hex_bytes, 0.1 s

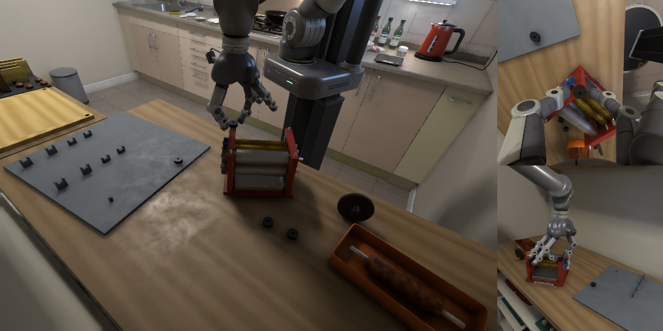R -20 320 569, 0 100 0, 75 0 66, 34, tips 0 -30 176, 30 125 157, 0 27 178, -30 125 156. Base. Camera 480, 4 65 76, 100 -7 0

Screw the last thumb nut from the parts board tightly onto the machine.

8087F57A78008007D6C55800800800800800800800800800800800800800800800
